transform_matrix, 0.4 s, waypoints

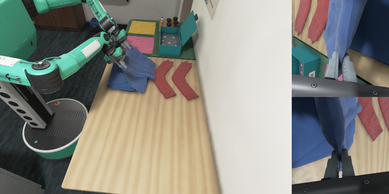R 681 58 155, 53 1 -85, 85 1 53, 7. L 677 259 156, 62 1 -79, -79 -1 -62, 8. Base. Camera 867 -693 804, -4 63 -77, 100 9 3
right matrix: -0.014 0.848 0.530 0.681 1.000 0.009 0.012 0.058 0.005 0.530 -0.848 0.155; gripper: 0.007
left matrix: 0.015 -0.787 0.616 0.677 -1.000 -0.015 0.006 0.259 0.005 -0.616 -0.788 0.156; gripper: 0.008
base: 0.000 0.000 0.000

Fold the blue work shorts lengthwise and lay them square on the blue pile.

right matrix: -0.017 0.851 0.525 0.678 1.000 0.014 0.010 0.058 0.001 0.525 -0.851 0.153; gripper: 0.005
left matrix: 0.014 -0.786 0.618 0.674 -1.000 -0.013 0.006 0.258 0.003 -0.618 -0.786 0.153; gripper: 0.005
base: 0.000 0.001 0.001
